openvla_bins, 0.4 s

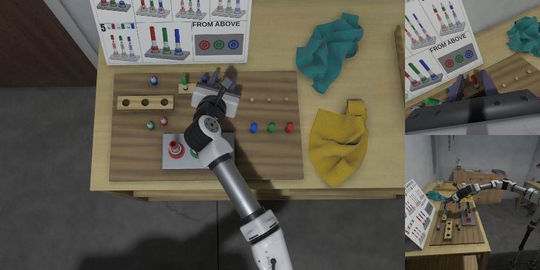R 57 -147 937, 25 -64 72, 96 28 -9, 38. Base. Camera 1001, -2 -22 -97

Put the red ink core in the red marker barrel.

129 127 131 128 128 128 0 128 128 128
